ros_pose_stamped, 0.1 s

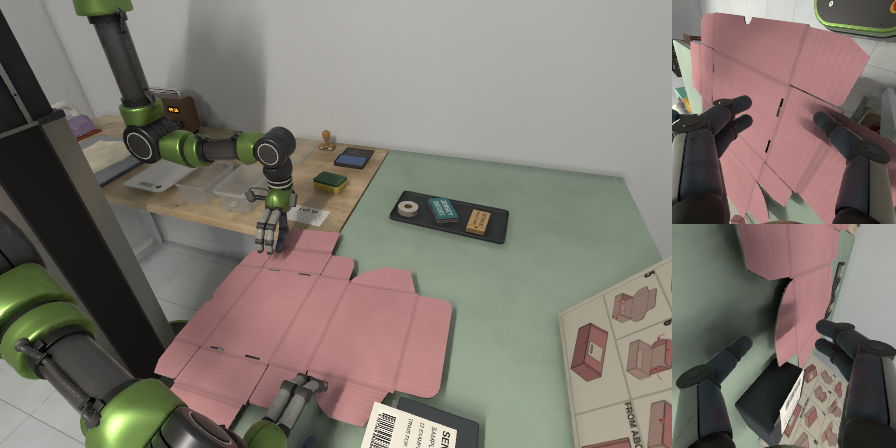R 674 -190 61, 16 84 -51, -9 53 84, 70, tips 0 -45 145, 12 43 147, -12 43 147. L 419 146 42, 6 -64 -77, -11 76 -64, 68, tips 0 42 145, 12 -43 146, -12 -43 146. Base. Camera 818 -402 588, -31 74 -59, 93 36 -4
right_pose: {position: {x: 0.6736, y: -0.1898, z: 0.0612}, orientation: {x: 0.000, y: 0.870, z: 0.485, w: 0.089}}
right_gripper: {position: 0.0702}
right_thumb: {thumb_x: 0.0000, thumb_y: -0.0446, thumb_z: 0.1453}
right_index: {index_x: 0.0115, index_y: 0.0427, index_z: 0.1466}
right_middle: {middle_x: -0.0115, middle_y: 0.0427, middle_z: 0.1466}
left_pose: {position: {x: 0.4192, y: 0.1463, z: 0.0418}, orientation: {x: -0.063, y: 0.938, z: -0.340, w: 0.009}}
left_gripper: {position: 0.0675}
left_thumb: {thumb_x: 0.0000, thumb_y: 0.0417, thumb_z: 0.1451}
left_index: {index_x: 0.0115, index_y: -0.0429, index_z: 0.1465}
left_middle: {middle_x: -0.0115, middle_y: -0.0429, middle_z: 0.1465}
base: {forward: 0.0000, left: 0.0000, turn_left: 0.000}

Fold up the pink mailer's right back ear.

right_pose: {position: {x: 0.6735, y: -0.1898, z: 0.0613}, orientation: {x: 0.000, y: 0.870, z: 0.484, w: 0.089}}
right_gripper: {position: 0.0704}
right_thumb: {thumb_x: 0.0000, thumb_y: -0.0450, thumb_z: 0.1453}
right_index: {index_x: 0.0115, index_y: 0.0430, index_z: 0.1466}
right_middle: {middle_x: -0.0115, middle_y: 0.0430, middle_z: 0.1466}
left_pose: {position: {x: 0.4191, y: 0.1455, z: 0.0395}, orientation: {x: -0.065, y: 0.937, z: -0.343, w: 0.008}}
left_gripper: {position: 0.0732}
left_thumb: {thumb_x: 0.0000, thumb_y: 0.0468, thumb_z: 0.1452}
left_index: {index_x: 0.0115, index_y: -0.0435, index_z: 0.1467}
left_middle: {middle_x: -0.0115, middle_y: -0.0435, middle_z: 0.1467}
base: {forward: 0.0002, left: 0.0000, turn_left: 0.000}
